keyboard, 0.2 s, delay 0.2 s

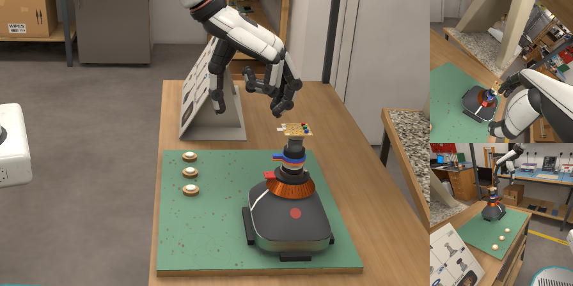R 75 411 946, 0 100 0, 100 0 7, 84, tips 21 14 177, 33 119 178, 9 119 178, -14 57 94, -30 55 85. Base. Camera 720, 1 46 89, 100 -3 0

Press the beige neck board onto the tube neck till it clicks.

> a15 r3 s3
